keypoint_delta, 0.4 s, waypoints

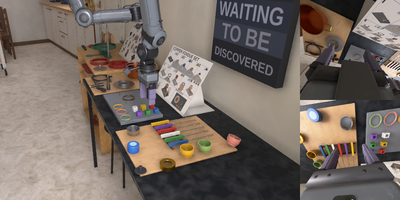R -8 472 1061, 0 100 0, -44 0 90, 74. L -4 372 1592, 0 100 0, 56 0 -83, 94. Base. Camera 633, 0 41 91, 100 -1 0

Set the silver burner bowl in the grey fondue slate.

R440597467494500497504500501 L500500500 B500500500
